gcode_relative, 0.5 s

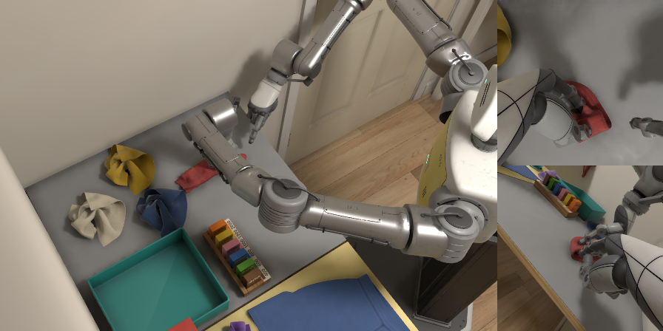R 615 -116 42, 7 19 -98, 33 92 21, 0, tips 27 86 101, 31 119 131, 5 44 71, -10 41 63. L 661 22 32, -60 -2 -80, -80 -2 60, 16, tips 16 -34 134, 25 -66 136, 6 -67 135, -11 -67 132. Base. Camera 452 919 1504, 9 -52 -85, -96 -26 6

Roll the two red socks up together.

T2 G91 G1 X-5.0 Y0.5 Z3.1 A0.2 B1.8 C-0.1 S24.3
T2 M100 (thumb) -1.1 4.5 -0.1
T2 M100 (index) 0.0 -3.3 0.0
T2 M100 (middle) 0.0 -3.9 0.0
T2 M100 (ring) 0.0 -4.7 0.0
